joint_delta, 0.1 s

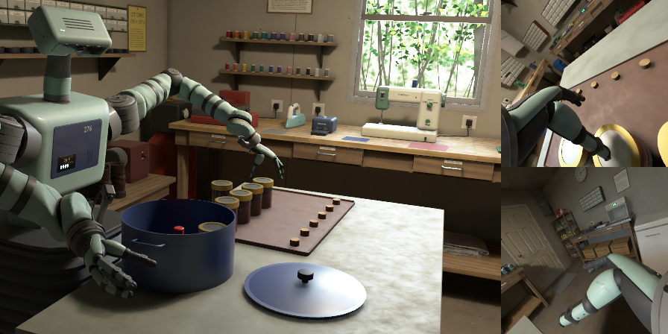R joints 87 94 -104 122 25 -80 -141, 555 -424 208, 92 18 -34, 19 -98 0, 81, tips 13 -10 103, 20 86 105, 5 88 105. L joints 94 114 -109 110 -127 48 -131, 432 545 141, 0 -1 -100, -86 -50 0, 81, tips 12 10 103, 20 -89 104, 5 -88 105. Torso joints 239. Base. Camera 979 -1097 571, -34 91 -23, 93 35 5

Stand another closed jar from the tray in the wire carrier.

R502501501501502500498500t500499500i500502500 L543528431461496498512500t500500500i500500500m500500500 T499 B500500500
